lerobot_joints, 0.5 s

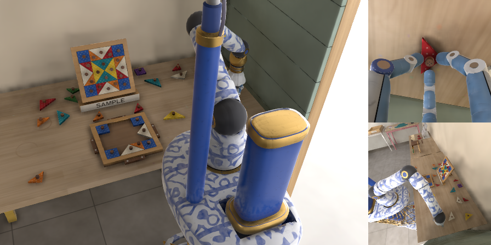R joints 2 62 -46 94 56 51 -58, 474 -271 28, -1 2 -100, 97 -24 -1, 23, tips 0 -19 146, 17 10 147, -17 10 146. Torso joints 577. Base. Camera -702 492 1107, 68 -31 -67, -38 -92 4
{"j1.pos": 2.4, "j2.pos": 61.7, "j3.pos": -45.6, "j4.pos": 94.4, "j5.pos": 55.8, "j6.pos": 50.5, "j7.pos": -58.1, "grip.pos": 16, "thumb_x.pos": 0.0, "thumb_y.pos": -18.8, "thumb_z.pos": 146.4, "index_x.pos": 17.3, "index_y.pos": 9.7, "index_z.pos": 146.7, "middle_x.pos": -16.8, "middle_y.pos": 9.6, "middle_z.pos": 146.4, "t1.pos": 577.0, "forward.pos": 0.0, "left.pos": 0.0, "turn_left.pos": 0.0}

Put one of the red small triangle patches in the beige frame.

{"j1.pos": 2.5, "j2.pos": 61.9, "j3.pos": -45.3, "j4.pos": 94.5, "j5.pos": 56.1, "j6.pos": 50.1, "j7.pos": -58.3, "grip.pos": 0, "thumb_x.pos": 0.0, "thumb_y.pos": -9.3, "thumb_z.pos": 146.5, "index_x.pos": 8.0, "index_y.pos": 4.8, "index_z.pos": 146.9, "middle_x.pos": -9.4, "middle_y.pos": 5.4, "middle_z.pos": 146.5, "t1.pos": 577.0, "forward.pos": 0.0, "left.pos": 0.0, "turn_left.pos": 0.0}
